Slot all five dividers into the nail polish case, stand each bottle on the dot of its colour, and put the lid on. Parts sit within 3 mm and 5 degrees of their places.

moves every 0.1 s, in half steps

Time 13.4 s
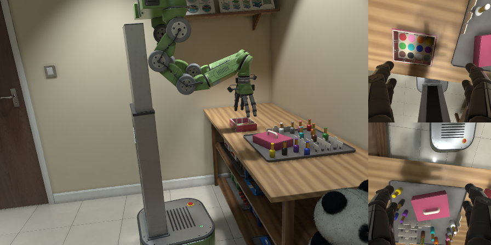C516 R571592601500600500477500597126t518426647i518574647m482574647r482426647e497550594 L586592681500600500524500403126t518574647i518426647m482426647r482574647e511545687

R498498500 L498498500
hold
Re506514501 Le502498500
hold
hold
L498498502
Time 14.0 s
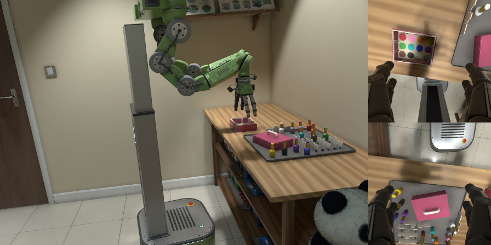C516 R571592601500600500477500597126t518426647i518574647m482574647r482426647e498551595 L586592681500600500524500403126t518574647i518426647m482426647r482574647e511544687

hold
hold
hold
B501499507
B503497521
B506495539
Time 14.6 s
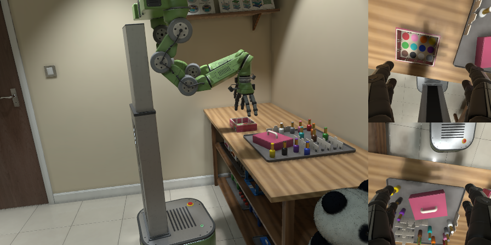C516 R573592605500600500473500596126t518426647i518574647m482574647r482426647e500551595 L585592685500600500527500404126t518574647i518426647m482426647r482574647e510544688

R500500502 B509494554
B510493563
B511492567
B511492566
B510493560
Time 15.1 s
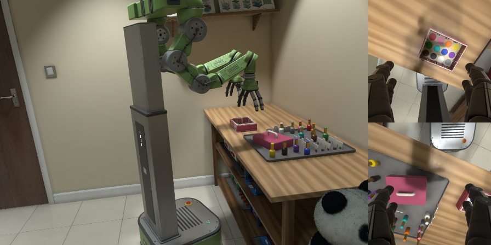C516 R585592630500600500451500587126t518426647i518574647m482574647r482426647e514551602 L578592710500600500549500413126t518574647i518426647m482426647r482574647e504544695

B507494548
B504496533
B502498515
hold
hold
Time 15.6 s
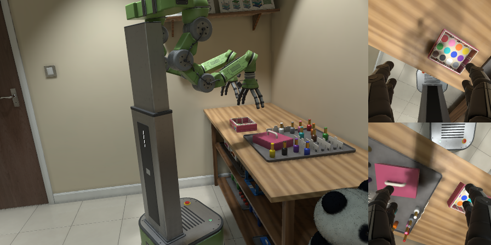C516 R587592638500600500444500583126t518426647i518574647m482574647r482426647e520551606 L573592718500600500556500417126t518574647i518426647m482426647r482574647e500544698

hold
hold
R511488497500492500500t500502500i500498500m500498500r500502500 L487496515500494500500
R525478493500484500500t500508500i500492500m500492500r500508500e523480508 L471492534500488500500e493502505
R549476486500476500500t500512500i500488500m500488500r500512500 L454486557500482500500
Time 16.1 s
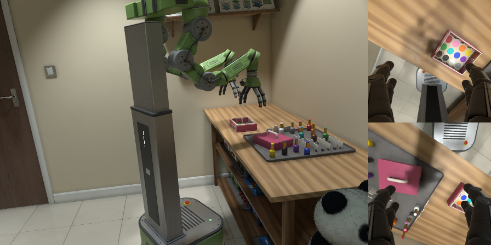C516 R591589637499600500438500579121t518431647i518568647m482568647r482432647e522550607 L570591723500600500560500420126t518574647i518426647m482426647r482574647e499545699

R570484482500468500500t500511500i500489500m500489500r500511500 L441482572500476500500
R581492479501464498500t500508499i500489499m500489499r500511499 L434482580500474500500
R583494476499462497500t500506500i500489500m500489500r500511500 L433482582500474500500
R582496469499462497500t500505500i500489500m500489500r500511500 L431480581500472500500
R578498459499462497500t500506500i500488500m500488500r500512500 L430480578501472503500
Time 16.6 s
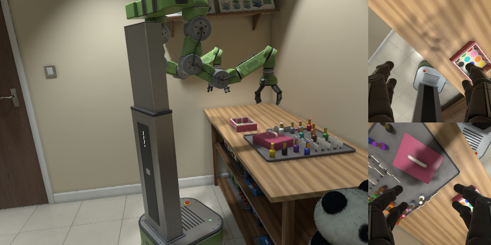C516 R612588630499600500416499554091t518444647i518551647m482551647r482449647e540548611 L553586744501600499578499437126t518574647i518426647m482426647r482574647e490544704

R573498452501462498500t500507500i500489500m500489500r500511500 L429480577501472503500
R568498444501462498500t500508500i500489500m500489500r500511500 L425480575502474501500
R563498437499462497500t500509500i500488500m500488500r500512500 L422480573502474501500
R558498434499462497500t500509500i500488500m500488500r500512500 L422480568499474502500
R556498433499462497500t500509500i500488500m500488500r500512500 L425482563499474502500e478474518
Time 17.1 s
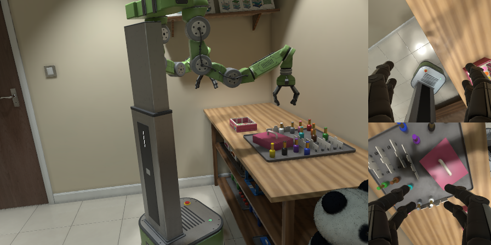C516 R630588615499600501402499522061t518457647i518534647m482534647r482466647e555548609 L533581764501600499591499458126t518574647i518426647m482426647r482574647e483541709

R554498429499464497500t500509500i500488500m500488500r500512500 L431484553502476501500
R550498432499466497500t500512500i500488500m500488500r500513500 L446488538502482501500
R544498440498468499500t500512500i500487500m500487500r500513500 L463492525502490501500
R533498454498476499500t500512500i500489500m500489500r500507500 L482496511
R520498470499484497500t500512500i500494500m500494500r500506500 L494498503
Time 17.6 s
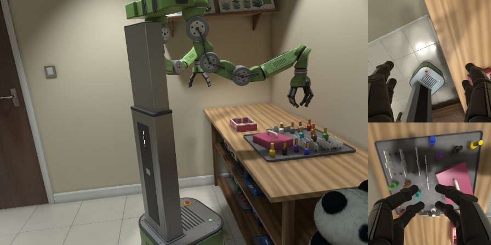C516 R642588600499600500400499495027t518474647i518517647m482517647r482482647e567545603 L523579771500600500595500468126t518574647i518426647m482426647r482574647e479538712

R509498484499492497500t500512500i500496500m500496500r500504500
R500498496t500503499i500494498m500494498r500507498 L497500498500498500500
Rt500509496i500484493m500484493r500517493 L497500498
Rt500504500i500501500m500501500r500500499
Rt500507499i500495498m500495498r500505498
